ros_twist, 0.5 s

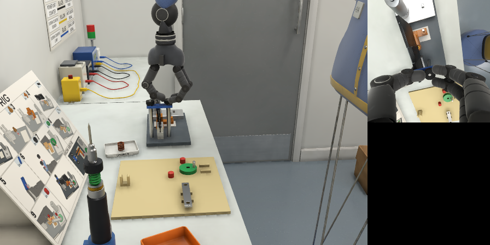R 672 -136 137, -1 1 -100, -97 24 1, 13, tips 0 -18 158, 15 16 161, -15 18 161. Camera 622 989 520, 0 -93 -38, -100 0 -1

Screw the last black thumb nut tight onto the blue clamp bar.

twist: {linear: {x: -0.002, y: 0.000, z: 0.000}, angular: {x: -0.01, y: 0.02, z: -1.83}}
gripper: {position: 0.000}
thumb: {thumb_x: 0.000, thumb_y: 0.000, thumb_z: 0.000}
index: {index_x: 0.000, index_y: 0.000, index_z: 0.000}
middle: {middle_x: 0.000, middle_y: 0.000, middle_z: 0.000}
